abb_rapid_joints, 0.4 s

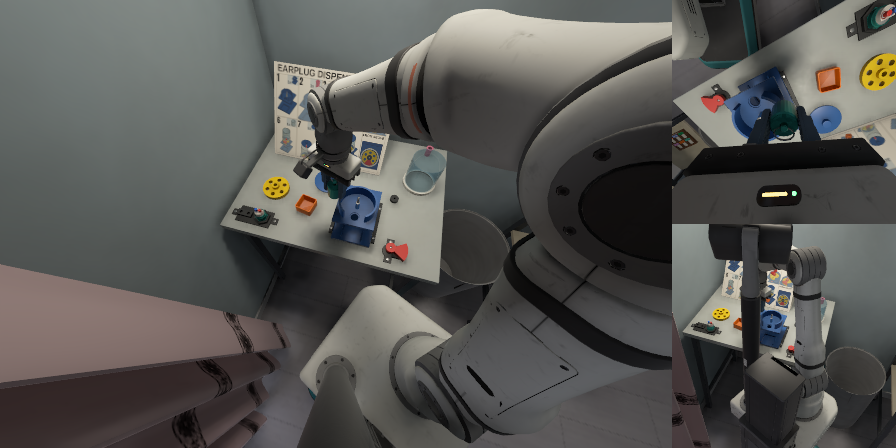R joints -66 13 111 -1 56 -116, 244 415 194, 1 -1 -100, -5 100 -1, 36. Torso joints 443. Camera -26 191 656, 37 30 -88, 63 -78 0
MoveAbsJ [-66.5,13.1,111.1,-0.8,56.0,-115.8], vmax, fine, tool0;
g_MoveTo 35.6;
Set_torso [443.1];

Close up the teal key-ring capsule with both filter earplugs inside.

MoveAbsJ [-75.1,22.7,103.1,-0.1,53.9,-133.8], vmax, fine, tool0;
g_MoveTo 25.1;
